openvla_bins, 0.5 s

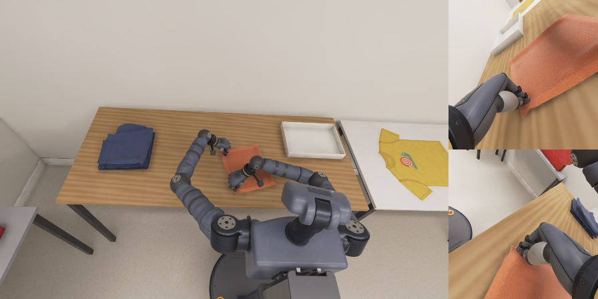R 62 216 1262, -2 59 81, -95 23 -19, 0, tips 12 47 122, 21 48 125, 2 47 125, -12 47 122, -28 49 109. L 1 27 1392, 1 58 82, -96 24 -16, 0, tips 13 -50 123, 22 -49 125, 2 -48 125, -13 -47 122, -28 -49 109. Base. Camera 1152, 7 -60 -80

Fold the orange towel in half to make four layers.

133 116 114 128 128 128 0 128 128 128 128 128 128 128 128 128 128 128 128 128 128 128 132 118 115 128 128 128 0 128 128 128 128 128 128 128 128 128 128 128 128 128 128 128 128 128 128
